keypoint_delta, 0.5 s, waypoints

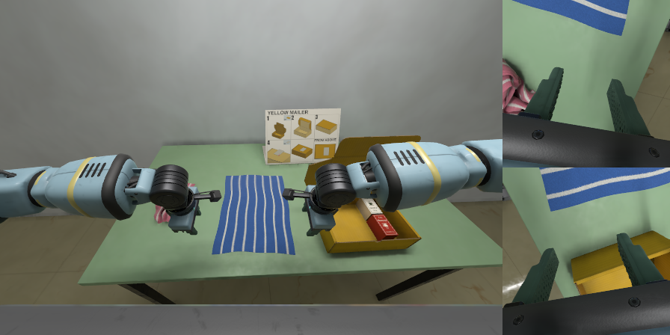R 178 472 277, 0 99 17, 1 -17 99, 66. L -175 476 274, 0 99 16, 0 16 -99, 50. Base. Head 0 42. Camera 1439, 0 67 74, 100 0 0

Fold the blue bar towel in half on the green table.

R481587501499490466499518456 L518586502502492460503515462 B500500500 E502501
